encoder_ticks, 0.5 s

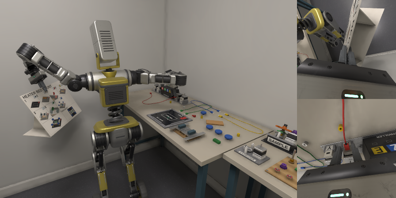R joints 92 130 -95 120 -110 84 -104, 161 -595 70, 2 -29 -96, 99 10 -1, 30. L joints 11 134 -28 107 -33 96 138, 219 420 221, -39 -33 -86, 44 75 -49, 3. Torso joints 336. Base. Camera -1192 245 573, 87 -38 -32, -40 -92 0
3096,3522,966,3409,801,2999,861,30,2170,3572,1731,3261,1674,3135,3623,3,336,0,0,2048

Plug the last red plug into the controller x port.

3105,3463,1083,3449,871,3089,815,34,2168,3569,1730,3261,1674,3134,3623,0,339,0,0,2048
